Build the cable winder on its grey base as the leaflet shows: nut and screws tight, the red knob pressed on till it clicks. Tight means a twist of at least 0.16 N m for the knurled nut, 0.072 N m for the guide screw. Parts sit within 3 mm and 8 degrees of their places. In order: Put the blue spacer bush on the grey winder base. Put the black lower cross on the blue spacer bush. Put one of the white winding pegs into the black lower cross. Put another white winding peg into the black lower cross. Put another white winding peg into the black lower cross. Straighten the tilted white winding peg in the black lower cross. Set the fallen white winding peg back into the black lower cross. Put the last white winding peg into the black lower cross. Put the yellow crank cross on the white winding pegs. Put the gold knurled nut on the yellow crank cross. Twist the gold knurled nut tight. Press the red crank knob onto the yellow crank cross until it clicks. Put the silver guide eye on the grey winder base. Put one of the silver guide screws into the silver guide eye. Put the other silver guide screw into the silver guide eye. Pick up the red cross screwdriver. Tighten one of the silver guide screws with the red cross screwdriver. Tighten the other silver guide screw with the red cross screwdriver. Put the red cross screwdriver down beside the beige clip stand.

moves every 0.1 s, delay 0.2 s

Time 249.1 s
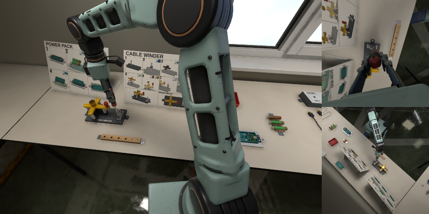C549 R443610359500600499536499407030e512519310

R500506500500492500500
R500504500500519501500
R500503500500539500500
R499503500500548500500
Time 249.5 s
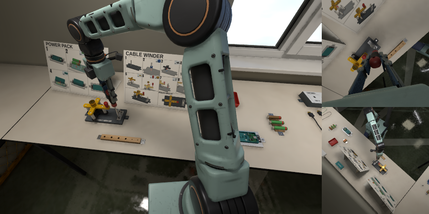C549 R442612359500600499576499435030e514521313

R499503500500550499500
R500503500500550500500
R500503500501551500500
R500503500501551500500
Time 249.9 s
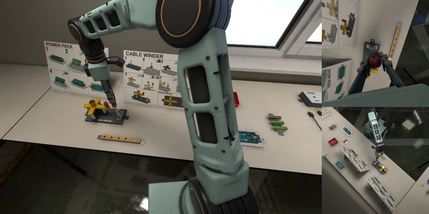C549 R442612359500600499521499402030e511519309

R499503501500548499500
R500503501500531500500
R500503501501513500500
hold
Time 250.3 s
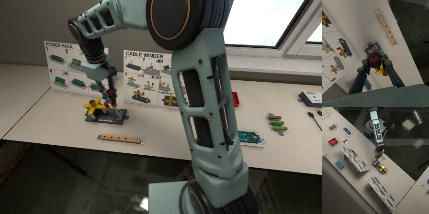C549 R442612359500600499452499412030e508517306

R500503501
R501501501
R501495500500504501500
R504487501500506501500
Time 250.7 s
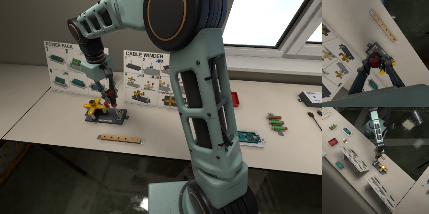C549 R442612358500600499444499417030e507517305

R516481502498510501500
R531475505496515501500
R545472509495517500500
R549488508493515500500
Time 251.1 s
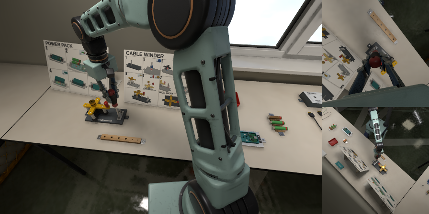C549 R446611358498600497439496421031e511515303

R549498509493514500500
R551497509494513500500
R551497509494512499500
R551499510494512499500e519500504
